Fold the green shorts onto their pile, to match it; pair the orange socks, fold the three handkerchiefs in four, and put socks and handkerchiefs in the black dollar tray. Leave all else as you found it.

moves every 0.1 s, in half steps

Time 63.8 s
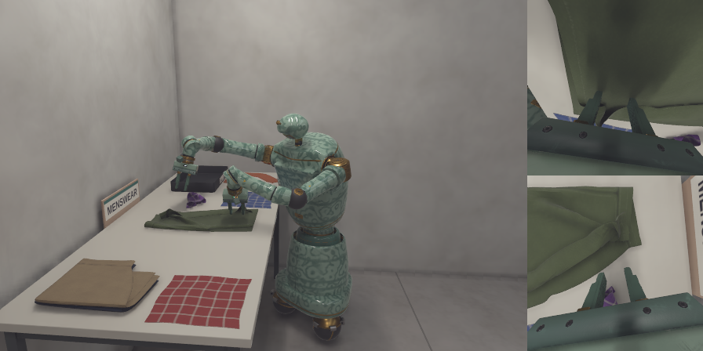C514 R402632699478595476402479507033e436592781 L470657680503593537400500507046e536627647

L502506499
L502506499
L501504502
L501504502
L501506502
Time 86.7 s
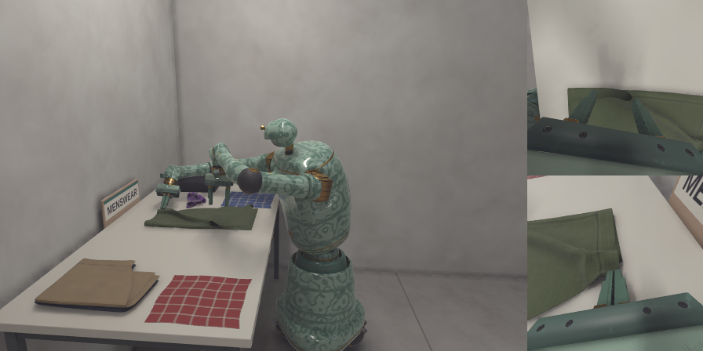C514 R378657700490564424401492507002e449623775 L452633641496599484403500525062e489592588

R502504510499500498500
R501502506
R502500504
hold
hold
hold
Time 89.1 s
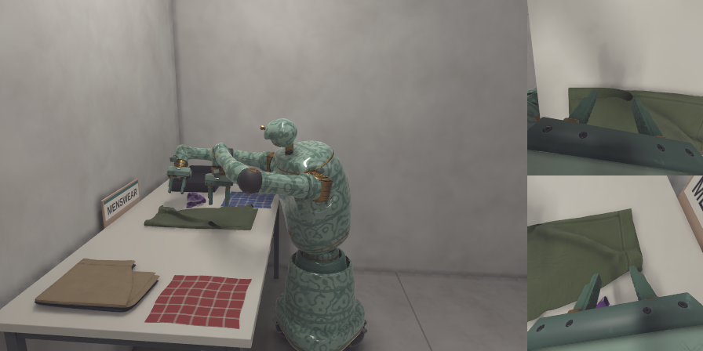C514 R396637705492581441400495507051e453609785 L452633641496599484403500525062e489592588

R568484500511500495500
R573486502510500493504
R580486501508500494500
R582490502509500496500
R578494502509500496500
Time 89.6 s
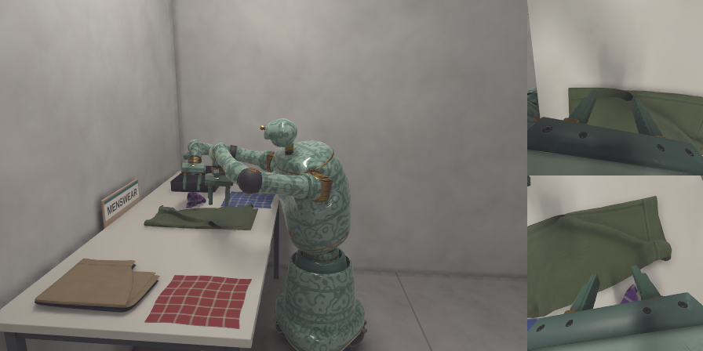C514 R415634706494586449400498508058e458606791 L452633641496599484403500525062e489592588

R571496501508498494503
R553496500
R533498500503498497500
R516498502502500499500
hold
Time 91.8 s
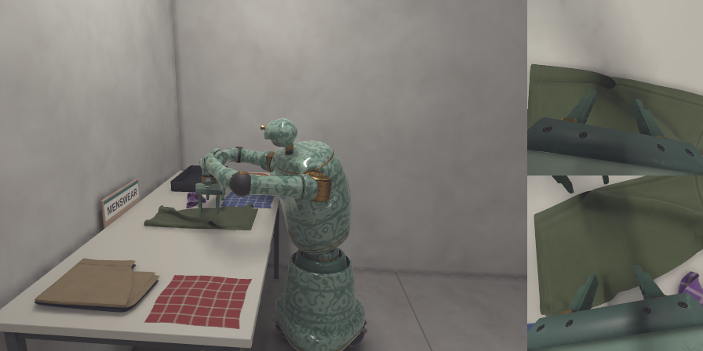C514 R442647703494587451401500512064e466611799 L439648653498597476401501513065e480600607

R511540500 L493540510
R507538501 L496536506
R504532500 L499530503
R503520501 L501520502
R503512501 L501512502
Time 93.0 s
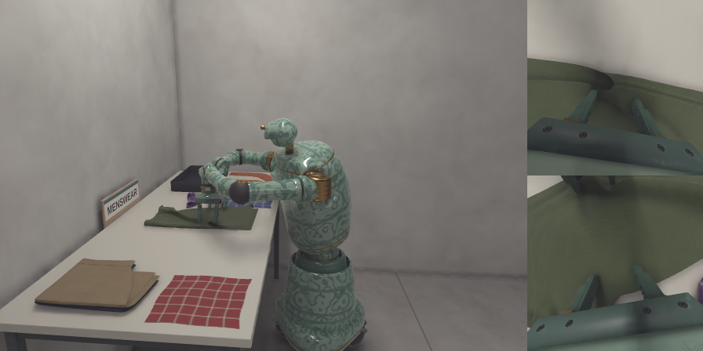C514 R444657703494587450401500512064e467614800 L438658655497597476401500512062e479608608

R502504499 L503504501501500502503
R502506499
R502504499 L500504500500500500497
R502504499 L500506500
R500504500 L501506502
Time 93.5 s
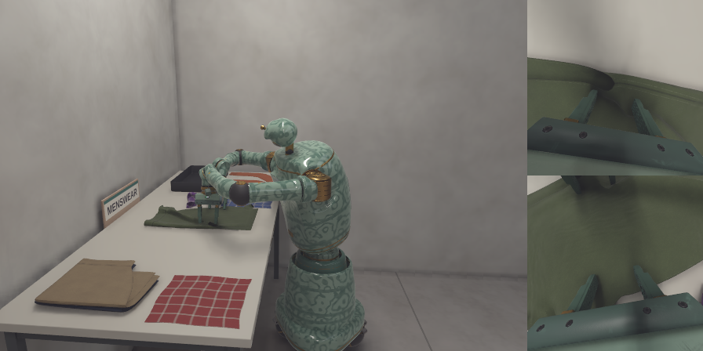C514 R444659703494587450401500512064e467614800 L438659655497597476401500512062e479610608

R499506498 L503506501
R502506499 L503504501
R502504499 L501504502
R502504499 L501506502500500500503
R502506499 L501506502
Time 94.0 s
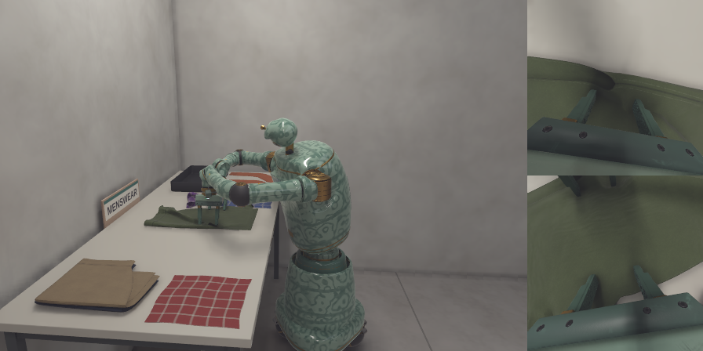C514 R444660703494587450401500512064e467614800 L438660655497597476401500512065e479611609

L500506500500500500497
hold
hold
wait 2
R500504500500500500492 L502504499500500500495
hold
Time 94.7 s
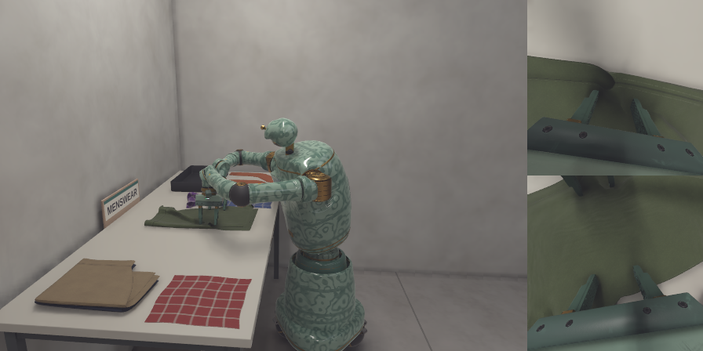C514 R444660703494586450401500512056e467615800 L438661655496597476401499512057e479611609

hold
R502506499
R502506499502500499495 L500506500501500497493
R500504500
L502504499500500500500
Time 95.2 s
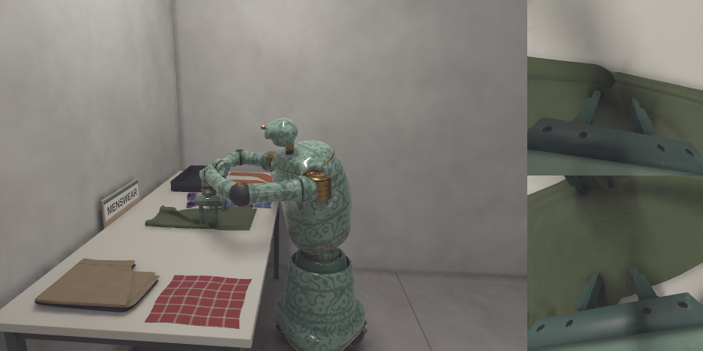C514 R444660703494587450401500512051e467615800 L438661655497597476401500512050e479611609

R500506500
R500506500500500500493 L500506500500500500495
hold
R500504500
hold
R500506500500500500494 L502504499499500498493
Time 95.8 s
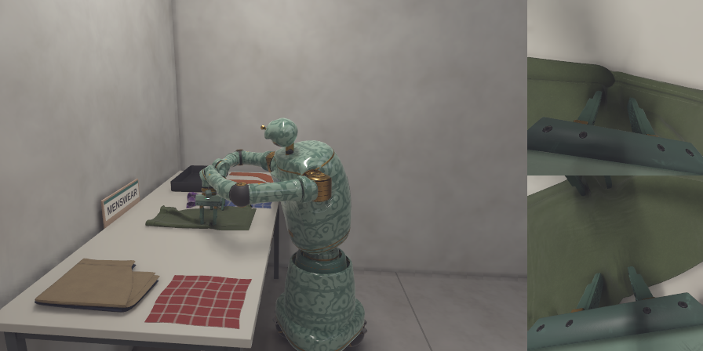C514 R444660703494586450401500512045e467615800 L438661655497597476401500512046e479611609

hold
L500506500500500500500
hold
R500506500502500499494 L502506499500500500494
hold
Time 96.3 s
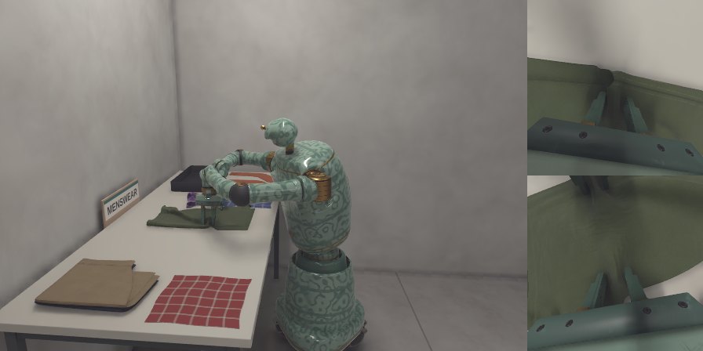C514 R444660703494586450401500512034e467615800 L438661655496597476401499512034e479611609

hold
hold
R502506499500500500494 L500506500499500498494
hold
hold
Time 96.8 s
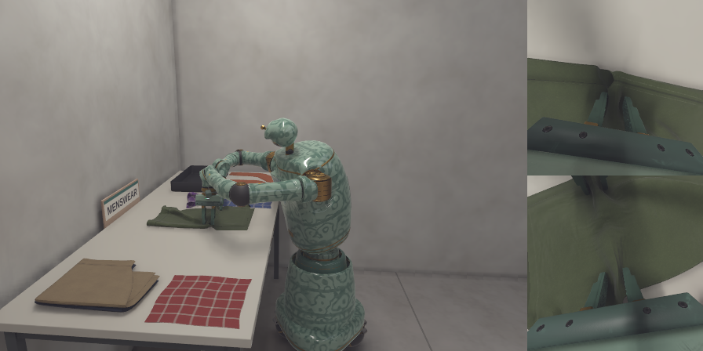C514 R444660703494586450401500512028e467615800 L438661655497597476401500512028e479611609

R500506500
R500506500502500499494 L502504499502500499493
hold
L500506500
L500506500
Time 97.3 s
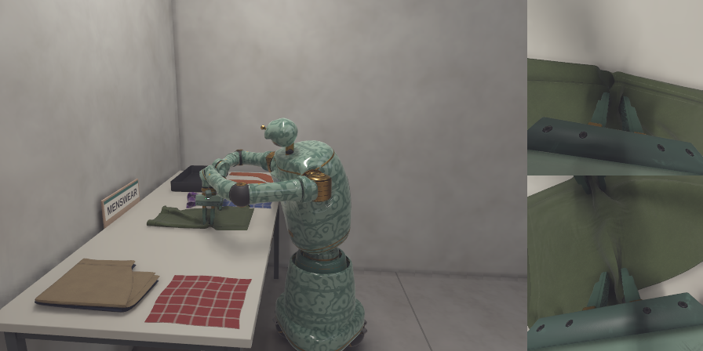C514 R444660703494587450401500512023e467615800 L438661655497597476401500513022e479611609

R500504500500500500493 L500506500500500500494
hold
R500506500
hold
R500506500502500499494 L500506500499500498493
hold
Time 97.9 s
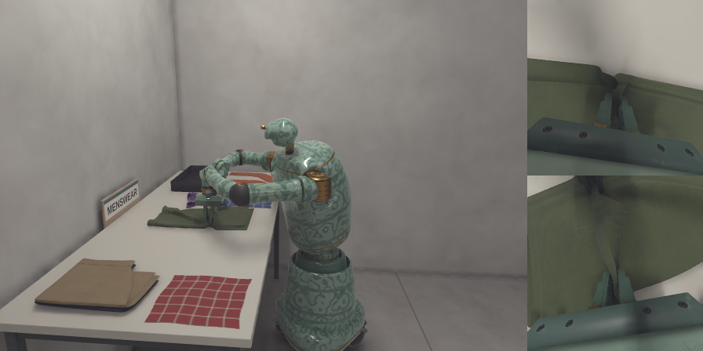C514 R444659703494586450401500512013e467615800 L438661655497597476401500513013e479611609

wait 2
R502508499500500500494 L499506498500500500494
R502506499
R501506502
hold
L500504500500498500494
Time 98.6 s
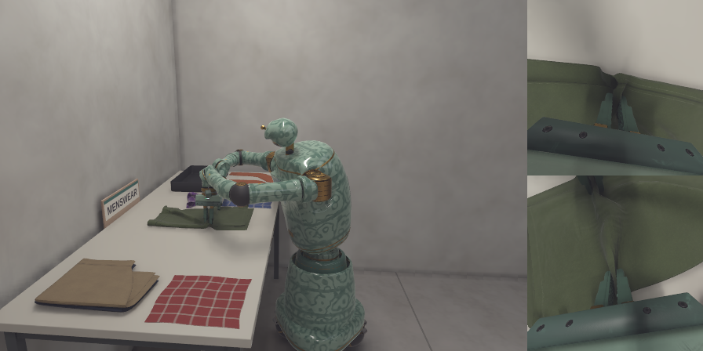C514 R444659703494586450401500512008e467615800 L438661655497597476401500513011e479611609

hold
L499506498
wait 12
R501508502
hold
hold
hold
R501506502
hold
hold
hold
hold
hold
hold
R500508500
hold
R501506502
hold
L500506500
hold
hold
hold
hold
hold
hold
hold
hold
hold
R501508502
hold
hold
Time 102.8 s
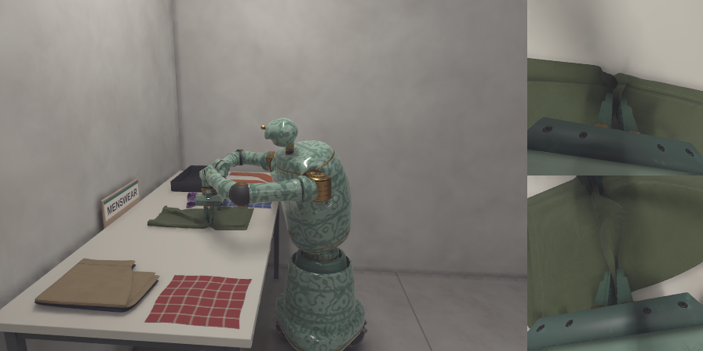C514 R444659703494586450401500512008e467615800 L438661655497597476401500512011e479611609

R501506502
hold
hold
L499504498
hold
L499506498
hold
hold
R500508500
hold
R501506502
hold
L500506500
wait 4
R501504502 L499502498
R500500500 L499498498
R500490500 L499490498
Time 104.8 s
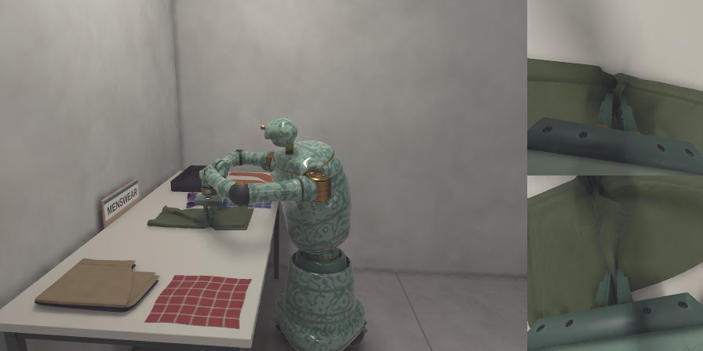C514 R444659703494586450401500512008e467615800 L438660655498597476401500512010e479610609

R500480500 L500480500
R500470500 L500470500
R500464500 L500464500
R500460500 L500460500
R500460500 L500460500
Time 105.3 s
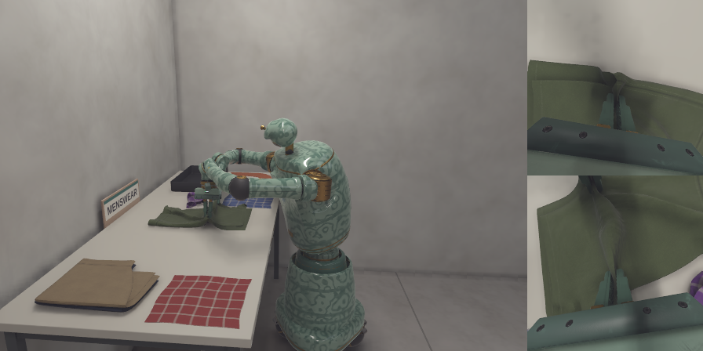C514 R443650703494587450401500512008e467612800 L438652655497597476401500512007e479604609

R500460500 L500462500
R499462498 L500462500
R499462498 L500460500
R500460500 L500460500
R500460500 L500462500
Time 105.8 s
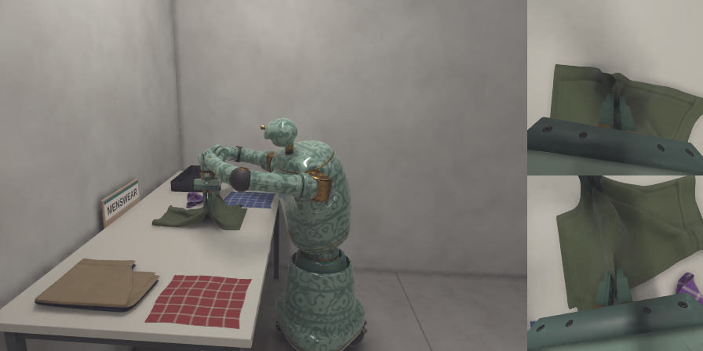C514 R443640703494587450401500512008e465609798 L437641656497597476401500512007e480596610

R500462500 L499464498
R499466498 L499468498
R500472500 L502472499
R500480500 L503480501
R500488500 L500486500498500501500
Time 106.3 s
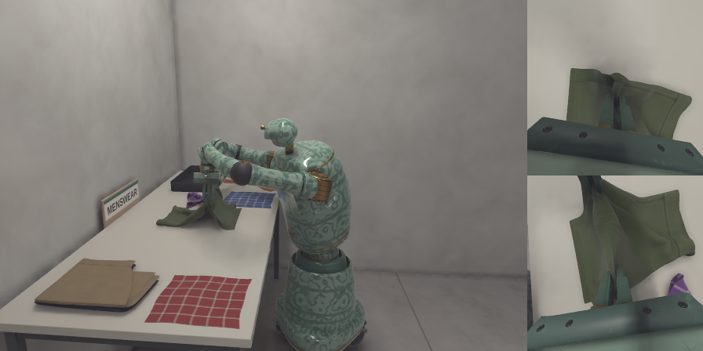C514 R443633703494587450401500512008e464607797 L437634655497597476401500512007e481590611

L500494500
hold
hold
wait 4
R503496501 L502494499
R502492499 L502490499
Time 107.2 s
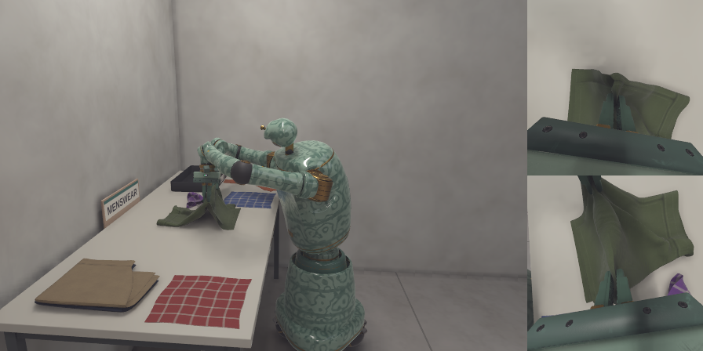C514 R443633703494587450401500512008e464607797 L437633655497597476401500512007e481589611

R502484499 L502482499
R500476500 L500476500
R500466500 L500468500e502488505
R500460500498502501500 L500460500e503484507
R499454498 L500452500500502500500e508468512
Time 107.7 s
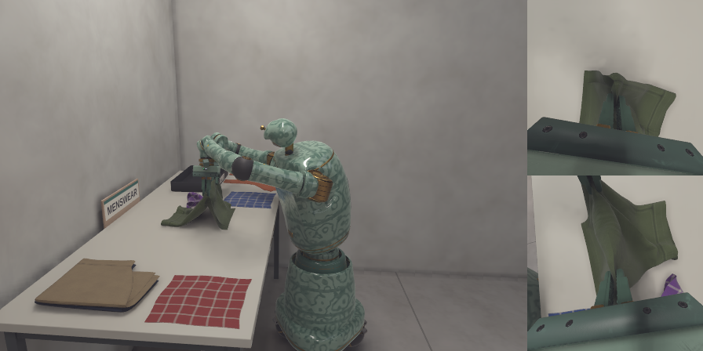C514 R443625702494586450401500513008e463605796 L437626655497597476401500512007e482586612

R500450500 L498448501e513458514
R500446500 L497446499e515452518
R497448499500502500500 L495448498
R495450498e493476490 L495448498
R497452499498502501500e495476489 L496448500500502500500
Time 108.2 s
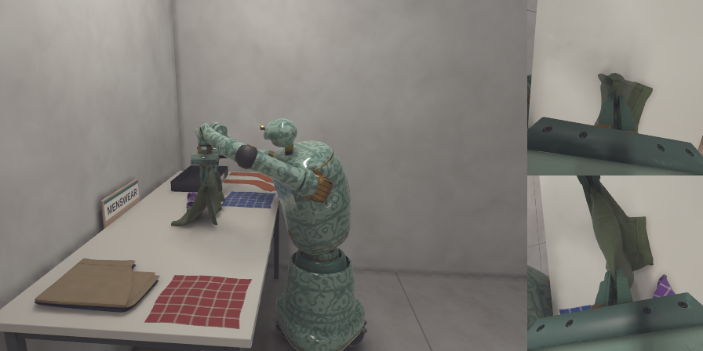C514 R442612702493586450401500514008e460599793 L435612655497597476401500513007e485575617

R497452499e496478491 L495450498
R496454500498502501500 L490454498
R493454494496506500500 L487456495497506503500e512474526
R491454491496512500500 L481454493494512507500e511480524
R489454485495514498500 L473452488493514510500e507486525
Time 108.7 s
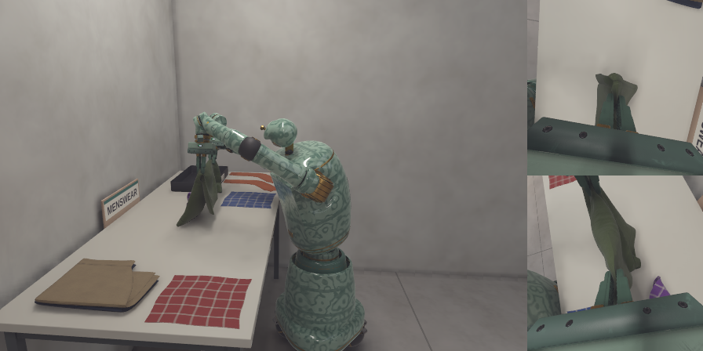C514 R440600701490585448402501520008e459594789 L432600654493596475402498520007e488569623

R485454481495514498500 L465452485493514510500
R482456475493514499500 L459454481493514510500
R482458471494514501500 L455456479493514510500
R483464468494514501500 L454462477493514510500
R484470465495516498500 L456468476493514510500
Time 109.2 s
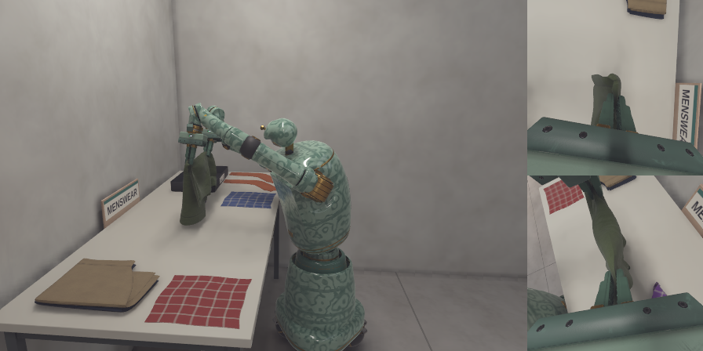C514 R435590693485582445405503532007e455588782 L420590648483594471405492532007e488570634

R487478466495516498500 L460478474492514510500
R489486466494514501500 L462486473492514510500e505510544
R493492466494514501500 L464492474494514511500e499504518
R493496466496514500500 L467496475496514511500e493500485
R493498461496514500500 L467496471498514510500e493500466
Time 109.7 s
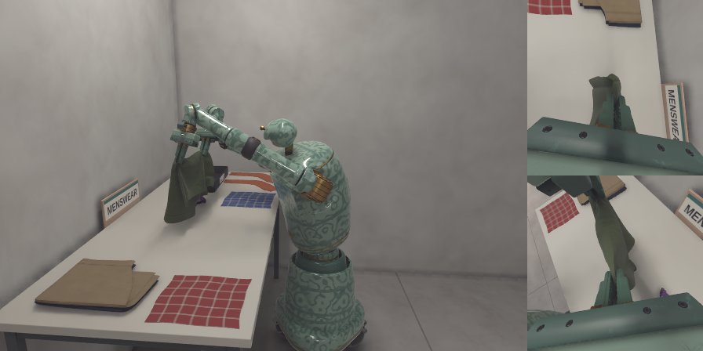C514 R432588684478580444410506544007e451586775 L411588641472591470411487543007e488571641

R493496459496516502500 L470496472498514510500e491502465
R495498460496516502500 L470496472498512510500e495502465
R494498459496514500500 L469496470498512510500e497502464
R494498457496514500500 L470496467496514511500e494502463
R493498455496516500500 L472498467498514510500
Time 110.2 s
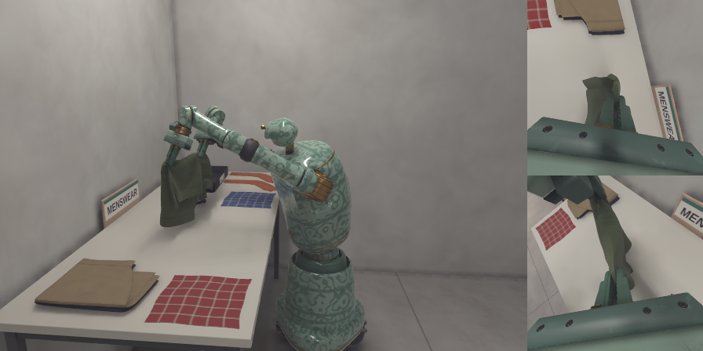C514 R430588673471578445417508556007e449583766 L403588633461588472418481554007e486572632

R491498451496516502500 L471498465498514510500
R495494450496514502500 L474494466498514510500
R497496449496514502500 L475494465498514510500
R494498448496514500500 L473496464498512510500
R493500446496514500500 L474498461498512510500
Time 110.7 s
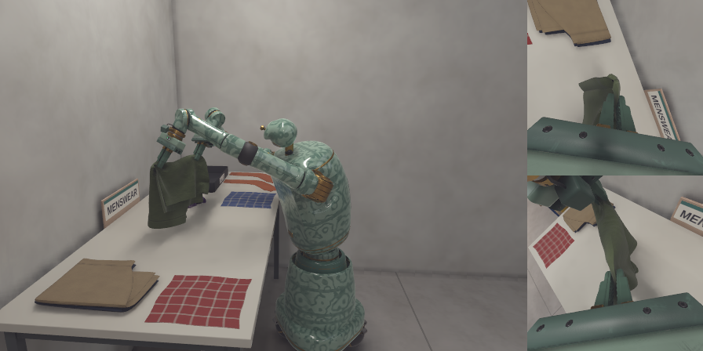C514 R427587659464577447425510566007e446580753 L395588623451584475426476563007e486573624

R495498445496516502500 L476498461498514510500
R496498443496516502500 L477496460498514510500
R495496441494514501500 L477496460498514510500
R493498442494514501500 L479498459498512510500
R493498442496514502500 L479498459498512510500
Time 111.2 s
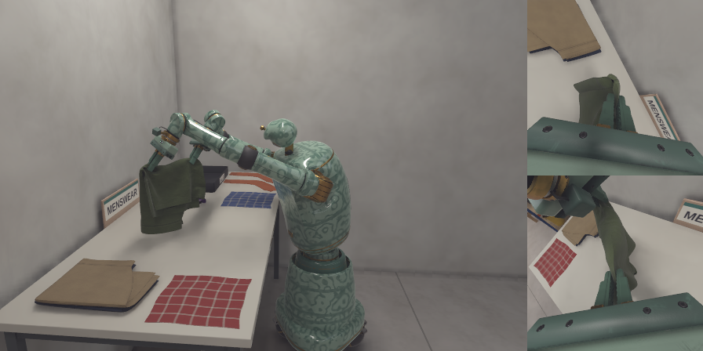C514 R425588643456575450435512575007e446577739 L389588612442579480437471572006e485575615

R498496446496512502500 L483498462498512510500
R498496452496512502500 L487498466497510508500
R499498463496510502500 L490498474498508505500
R500498471498506501500 L491496480498506505500
R501498482498504501500 L494496487
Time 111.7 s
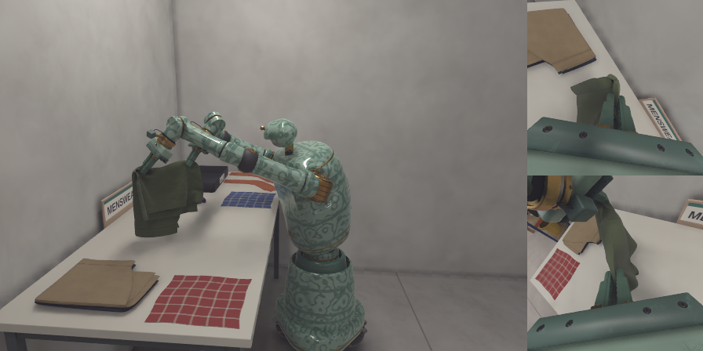C514 R424588633452574453442513580007e449576726 L385588604437576484444469577006e485577609

R501498488 L499496492499502503500
R500498496
hold
hold
hold
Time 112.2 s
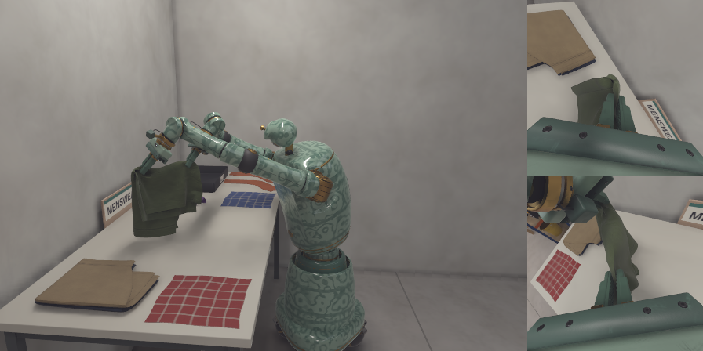C514 R424588631452574453442514580007e449576725 L385588603436575484444469577006e486577608

hold
R503496501
hold
hold
R503496501
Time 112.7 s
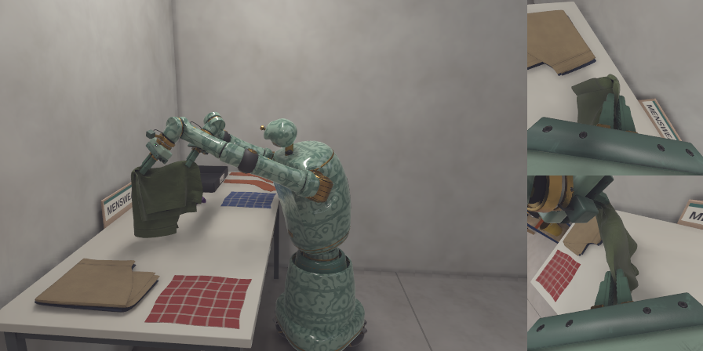C514 R424588631452574453442514580007e449575725 L385588603436575484444469577006e486577608

hold
hold
hold
hold
hold
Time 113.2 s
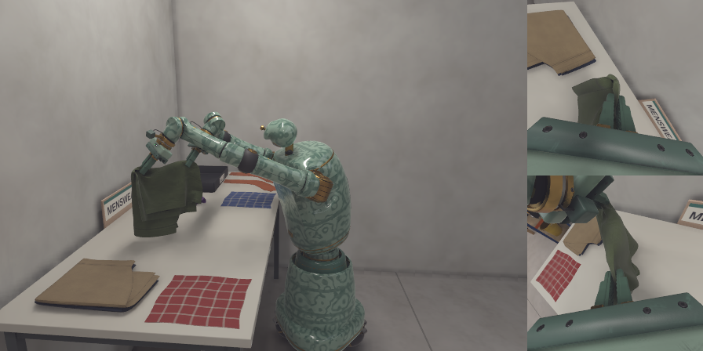C514 R424588631452574453442514580007e449575725 L385588604436575484444469577006e486577608

hold
hold
hold
B500503498
B500508495
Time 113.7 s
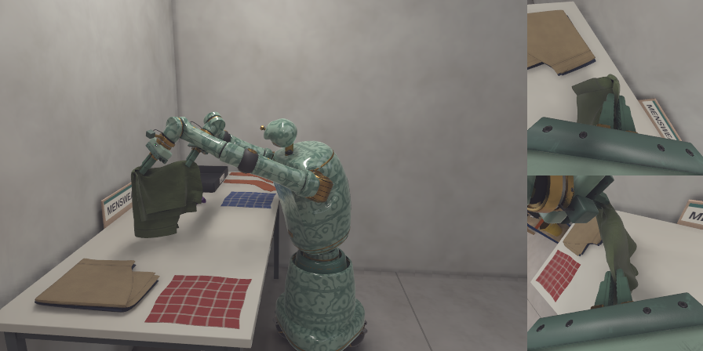C514 R424588631451574453442514580007e449575724 L385588604436575484445469577006e486577608

R504498500500502500500 L502496499 B501516490
B502523486
B502530481
R502498499 B502537477
B503543472
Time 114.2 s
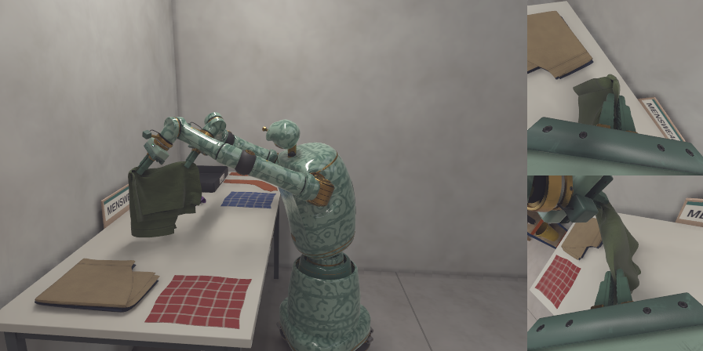C514 R424588627448574456448514584007e454575719 L383588602435575488450469581006e484577601

B504549469
B504554466
B505559463
B505563460
B506566458
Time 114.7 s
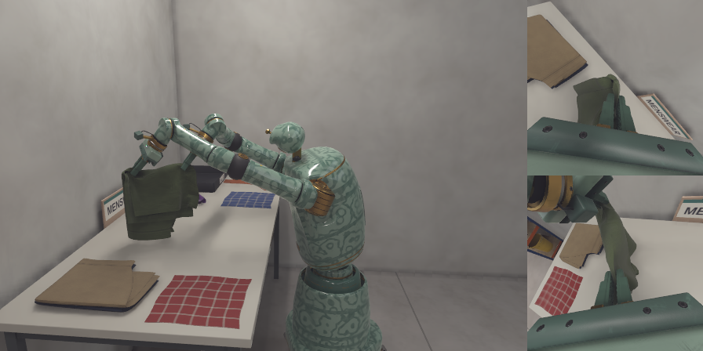C514 R422588617443574464460514591007e464575705 L378588598434575497461469587006e478577584

B506569456
B506571455
B506573454
B507574453
B507574453
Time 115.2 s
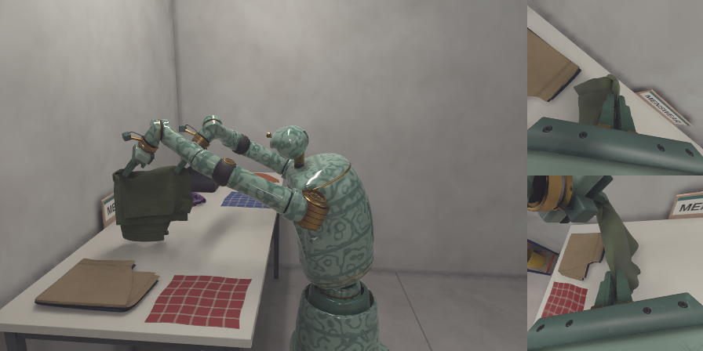C514 R418587606438574474476514596007e474575685 L372588594435575508476469592006e468577564

B507574453
B506572454
B506570456
B506567458
B505564460
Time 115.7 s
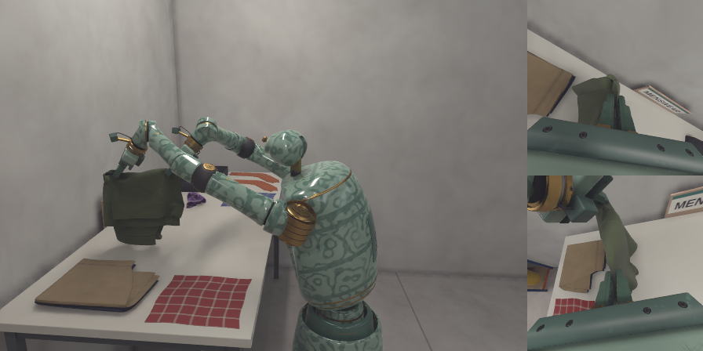C514 R412588595434574485492514599007e481575664 L364588591437575519492469595006e455577546

B505559462
R503496501 B504554465
B504549469
B503544473
B503538476
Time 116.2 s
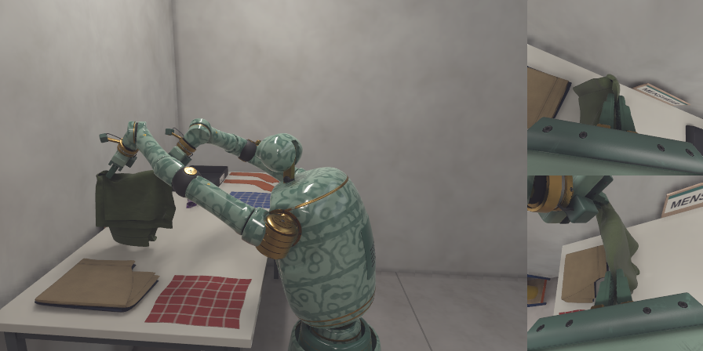C514 R407588588433574492504514599007e484575648 L359588590440575526503469595006e443577534

L503496501500500500490 B502531480
B501524485
B501517489
B501510494
hold
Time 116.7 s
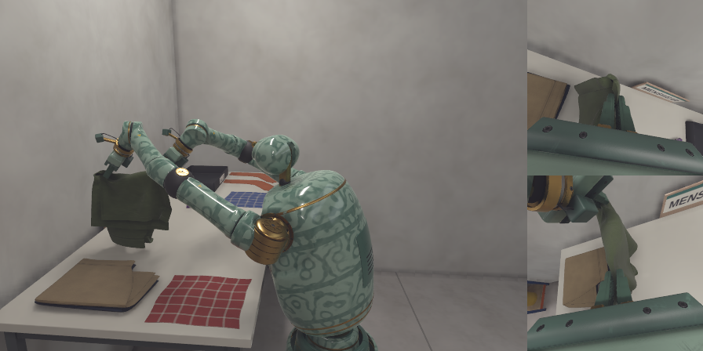C514 R405588586433574495508514599007e484575641 L357588590441576529507469595005e438577530

hold
hold
hold
hold
hold
